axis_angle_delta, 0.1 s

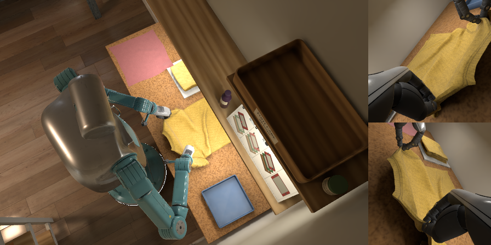R 304 -238 79, -8 -5 -100, 85 51 -10, 0, tips 15 45 122, 19 58 125, 4 54 123. L 329 14 78, -6 3 -100, -89 45 6, 0, tips 13 -44 122, 17 -57 125, 4 -54 123. Base. Camera 108 -497 1698, 17 25 -95, 81 -59 -1

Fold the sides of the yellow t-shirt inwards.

right position: -1.0 0.1 -0.3; rotation: -0.48 0.79 0.38 2.0; thumb: 0.3 1.9 -0.9; index: 0.1 -1.8 -0.8; middle: 0.0 -0.4 -0.2
left position: -1.0 0.1 -0.4; rotation: 0.25 0.66 -0.71 1.4; thumb: 0.5 -2.0 -1.0; index: 0.3 1.9 -0.8; middle: 0.1 0.3 -0.2
